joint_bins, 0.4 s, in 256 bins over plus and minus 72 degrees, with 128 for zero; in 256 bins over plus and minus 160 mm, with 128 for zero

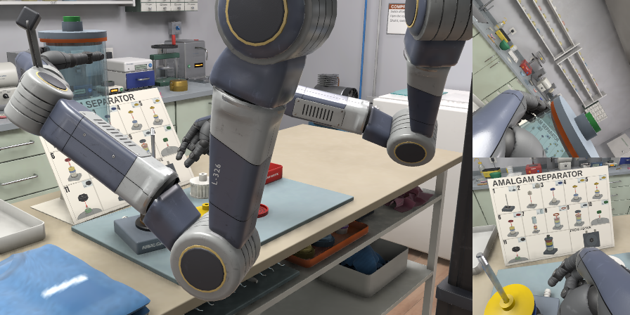R joints 48 34 -74 93 20 -51 71, 586 -102 182, 26 59 -77, 92 -39 0, 25, tips 15 19 124, 15 74 126, 6 43 74, -10 41 65, -22 39 59. L joints 16 18 6 103 73 -58 38, 559 174 426, 34 -93 12, -94 -34 0, 94, tips 15 7 124, 20 -101 125, 4 -102 126, -13 -102 122, -28 -103 103. Torso joints 735. Base. Camera -280 663 515, 65 -70 -28, -73 -68 0

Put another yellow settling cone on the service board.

109 131 134 123 118 125 142 67 128 128 128 128 128 128 128 128 128 128 128 128 128 128 128 128 128 128 128 128 128 128 211 128 128 128 128 128 128 128 128 128 128 128 128 128 128 128 128 128 128 128
